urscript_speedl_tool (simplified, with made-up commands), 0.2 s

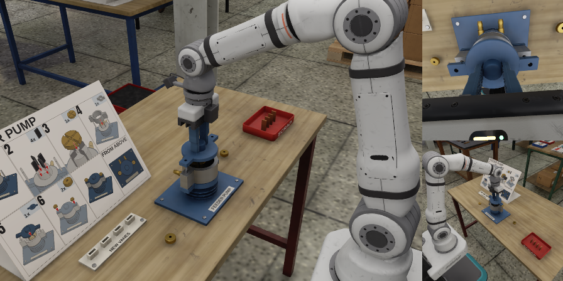R -26 564 854, 0 100 0, 52 0 86, 30. Camera 725, 0 55 84, 100 0 0

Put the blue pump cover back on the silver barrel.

speedl(in_tool([0.000, -0.001, 0.020, 0.00, 0.00, 0.00]), a=5)
rq_move(254)
